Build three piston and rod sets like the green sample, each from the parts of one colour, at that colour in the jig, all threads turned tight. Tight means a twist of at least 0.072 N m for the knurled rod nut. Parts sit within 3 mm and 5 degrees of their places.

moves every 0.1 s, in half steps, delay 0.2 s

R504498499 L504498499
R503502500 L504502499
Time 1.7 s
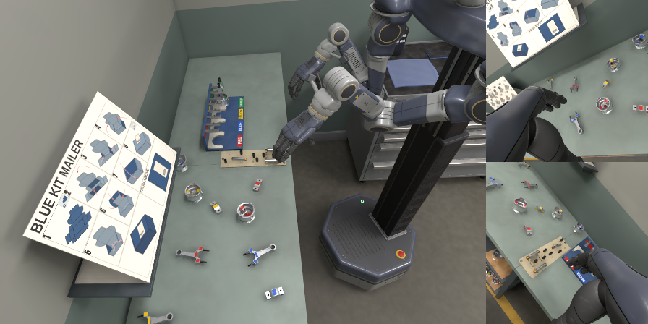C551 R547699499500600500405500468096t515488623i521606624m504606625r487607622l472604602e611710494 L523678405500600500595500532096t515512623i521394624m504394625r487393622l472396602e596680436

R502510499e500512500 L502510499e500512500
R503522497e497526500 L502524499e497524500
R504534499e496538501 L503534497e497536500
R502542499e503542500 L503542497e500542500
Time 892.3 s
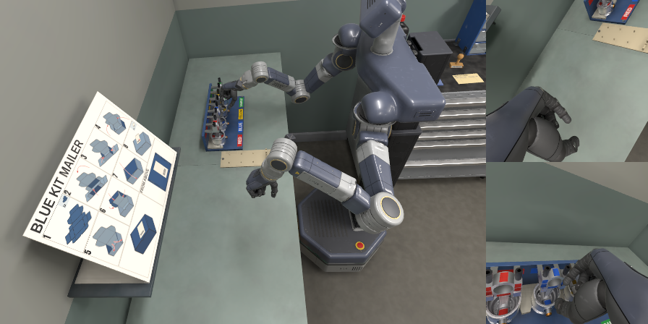C551 R460730526469594484421484559012t515528624i515565625m506544574r490540566l479539560e549740550 L500710387523597489586474457012t515473624i515435625m507457574r490460566l478461560e573687351

R525566544485564508500e533524477
R524568543482564507500e527518479
R524570543482562507500
R510562536487552506500
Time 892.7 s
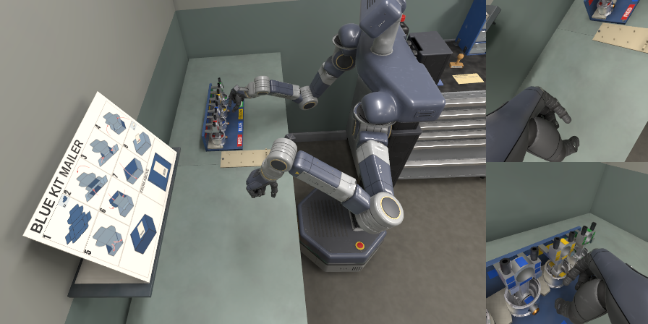C551 R466745537456589492463490592012t515528624i515565625m506544574r490540566l479539560e557746545 L500710387523597489586474457012t515473624i515435625m507457574r490460566l478461560e573687351

R490550525493534504500
R483530514496518501500
R492510507
hold
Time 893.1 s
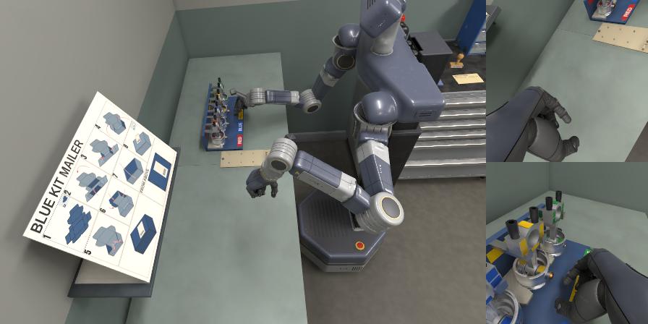C551 R467758545451587501500499600012t515528624i515565625m506544574r490540566l479539560e559748542 L500710387523597489586474457012t515473624i515435625m507457574r490460566l478461560e573687351

hold
R501500502
R491500502500500503500
R480498501
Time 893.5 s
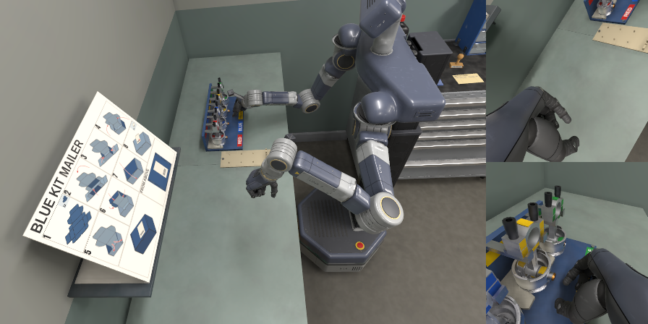C551 R466760545451587502503500600012t515528624i515565625m506544574r490540566l479539560e558748542 L500710387523597489586474457012t515473624i515435625m507457574r490460566l478461560e573687351

R479498503
R481498503
R486498502
R490498501
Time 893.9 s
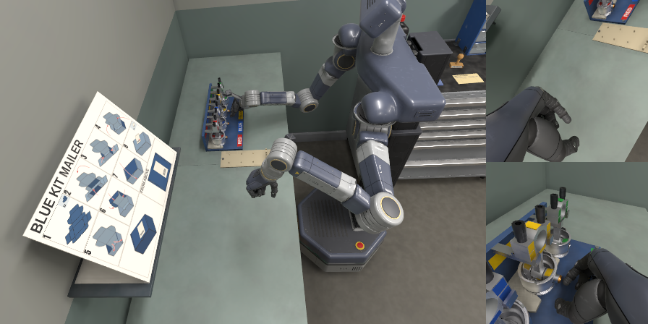C551 R462760546450586502503500600012t515528624i515565625m506544574r490540566l479539560e556746542 L500710387523597489586474457012t515473624i515435625m507457574r490460566l478461560e573687351

R496498501
hold
R501500502
hold
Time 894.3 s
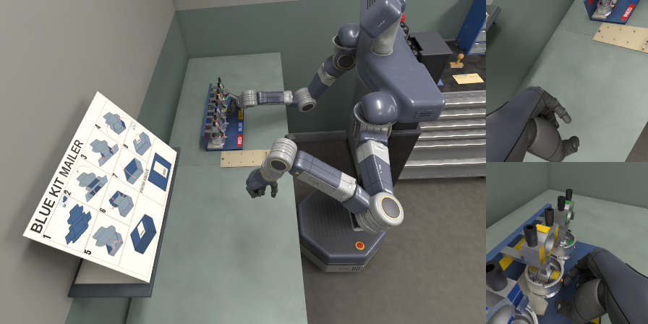C551 R460760546450586502503500600012t515528624i515566625m506544574r490540566l479539560e554745542 L500710387523597489586474457012t515473624i515435625m507457574r490460566l478461560e573687351

R504498502
R521496500
R539492493
R542490460
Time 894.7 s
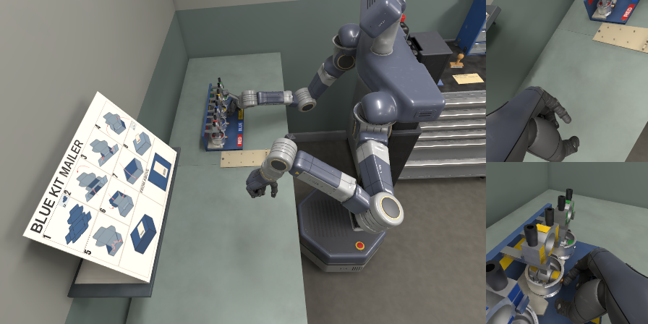C551 R460760546450586501503500600012t515528624i515566625m506544574r490540566l479539560e554745542 L500710387523597489586474457012t515473624i515435625m507457574r490460566l478461560e573687351

R533492426
R523496408500500497500e480492477
R512498410e470488478
R493506437
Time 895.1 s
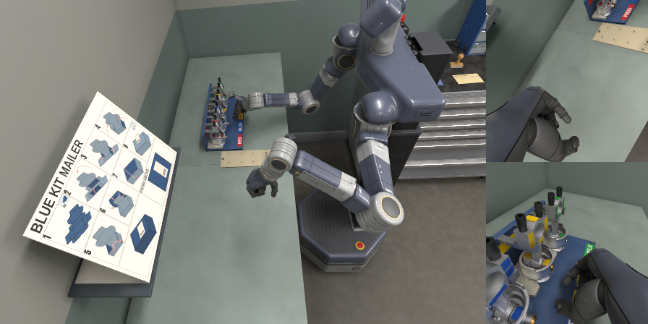C551 R467758537450586501503500600012t515528624i515566625m506544574r490540566l479539560e557747539 L501710387523597489586474457012t515473624i515435625m507457574r490460566l478461560e573687351

R478514469
R482508492
R496502501
hold
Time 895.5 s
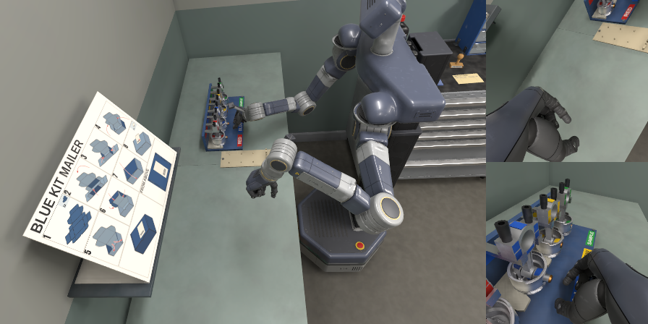C551 R466760523451587502503500600012t515528624i515566625m506544574r490540566l479539560e551745535 L500710387524597489586474457012t515473624i515435625m507457574r490460566l478461560e573687351

hold
R491498502498500501500
R480498501
R479498500500498503500
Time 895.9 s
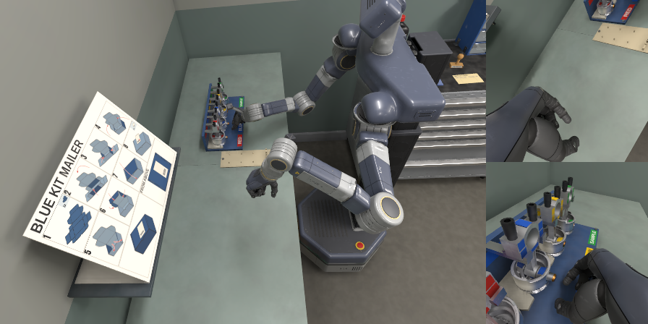C551 R465760522451587502503500600012t515528624i515566625m506544574r490540566l479539560e550744534 L500710387523597489586474457012t515473624i515435625m507457574r490460566l478461560e573687351

R482500500
R486498502500500500500
R490498504
hold
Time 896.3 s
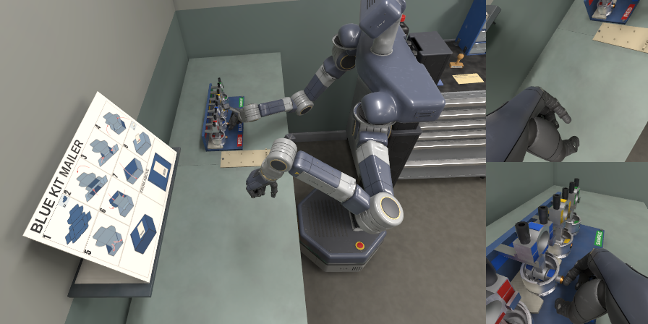C551 R461760522450586501502500600012t515528624i515566625m506544574r490540566l479539560e548743534 L500710387523597489586474457012t515473624i515435625m507457574r490460566l478461560e573687351

hold
R501498502
hold
R504498502
R521496500
R539492493
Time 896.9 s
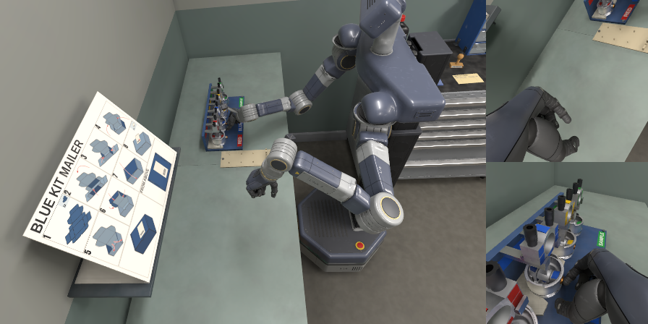C551 R459760522450587501503500600012t515528624i515566625m506544574r490540566l479539560e547742533 L500710387523597489586474457012t515473624i515435625m507457574r490460566l478461560e573687351

R541492459
R532492424
R522496407
R510498409e472476456
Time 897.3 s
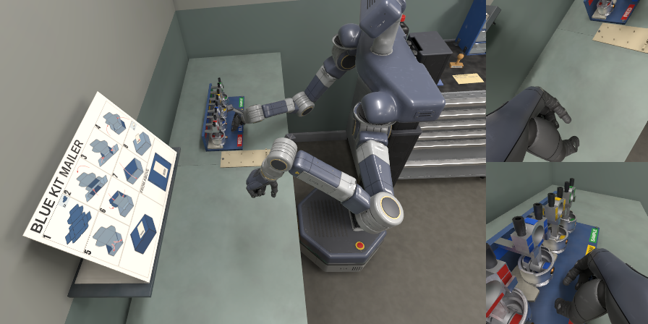C551 R466758516450586501502500600012t515528624i515565625m506544574r490540566l479539560e549744532 L501710387523597489586474457012t515473624i515435625m507457574r490460566l478461560e573687351

R493506437e471476467
R479512470
R484508490
hold
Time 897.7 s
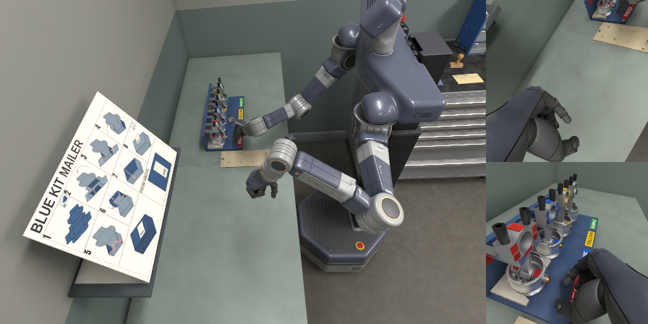C551 R466759499450586502503500600012t515528624i515565625m506544574r490540566l479539560e544740524 L500710387524597489586474457012t515473624i515435625m507457574r490460566l478461560e573687351

hold
hold
R491500502
R480500504
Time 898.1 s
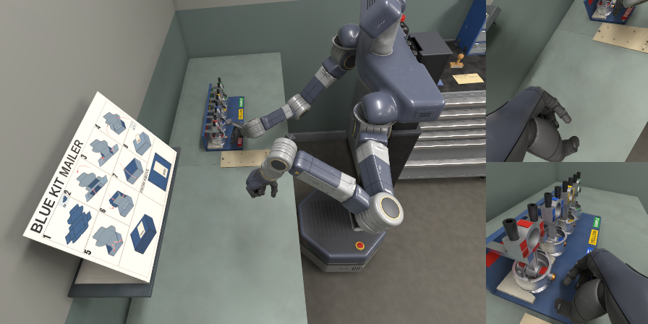C551 R464760498450587501503500600012t515528624i515565625m506544574r490540566l479539560e543738522 L500710387523597489586474457012t515473624i515435625m507457574r490460566l478461560e573687351

R479500503
R481498503
R486498502
R491498502
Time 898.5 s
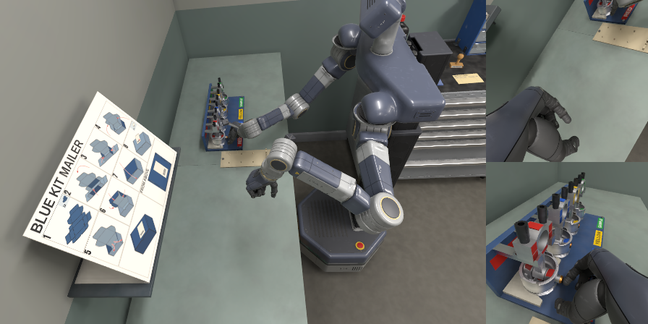C551 R461760499450587501503500600012t515528624i515565625m506544574r490540566l479539560e541737522 L500710387523597489586474457012t515473624i515435625m507457574r490460566l478461560e573687351

R497498503
hold
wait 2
R500500503
R498500501
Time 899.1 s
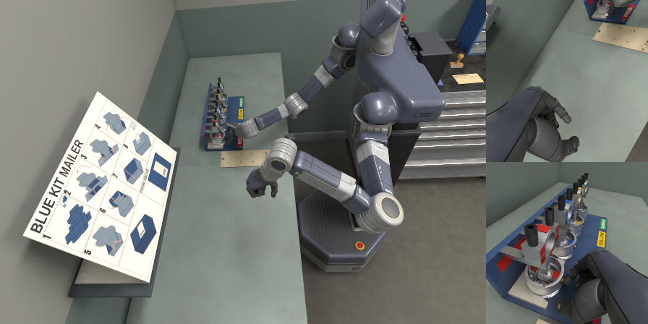C551 R458760499450587501503500600012t515528624i515565625m506544574r490540566l479539560e539735521 L500710387523597489586474457012t515473624i515435625m507457574r490460566l478461560e573687351

hold
hold
hold
R521494503
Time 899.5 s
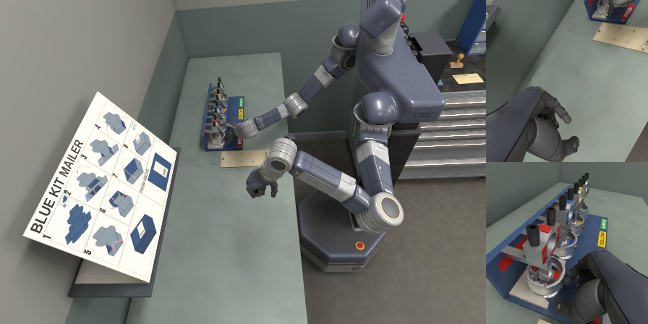C551 R458760499450587501503500600012t515528624i515566625m506544574r490540566l479539560e539735521 L500710387523597489586474457012t515473624i515435625m507457574r490460566l478461560e573687351

R540490510
R545490543
R537492576
R528496595
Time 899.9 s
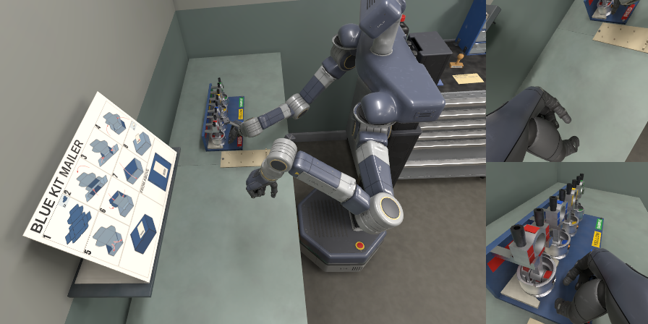C551 R463759500450587501502500600012t515528624i515566625m506544574r490540566l479539560e541737522 L500710387524597489586474457012t515473624i515435625m507457574r490460566l478461560e573687351

R518498596502500499500
R498506568
R481512536e495496515
R482510513500502500500
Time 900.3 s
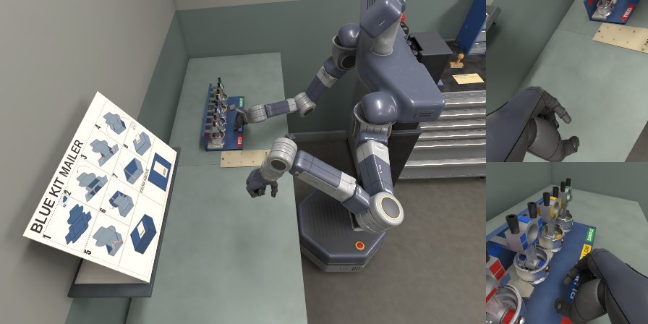C551 R468758518450587501502500600012t515528624i515566625m506544574r490540566l479539560e551745532 L500710387523597489586474457012t515473624i515435625m507457574r490460566l478461560e573687351

hold
hold
hold
R493498501
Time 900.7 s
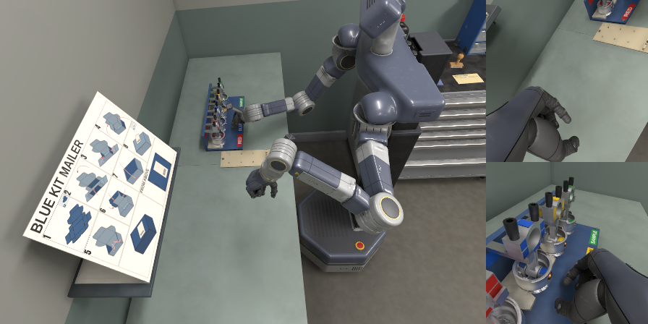C551 R465760522451587501503500600012t515528624i515566625m506544574r490540566l479539560e550744534 L500710387524597489586474457012t515473624i515435625m507457574r490460566l478461560e573687351

R483498502
R477500501
R479500503
R483498502
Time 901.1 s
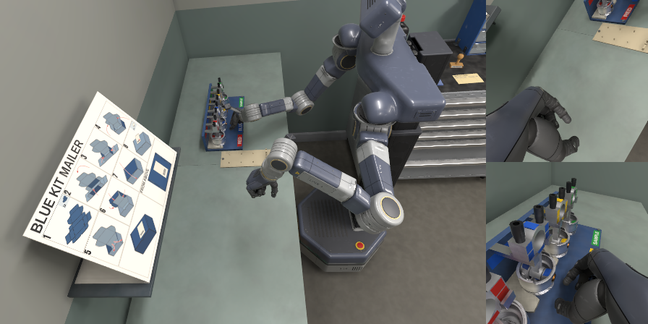C551 R462760522451587502503500600012t515528624i515566625m506544574r490540566l479539560e549743534 L500710387523597489586474457012t515473624i515435625m507457574r490460566l478461560e573687351

R491498502
R497498503
hold
R501498502
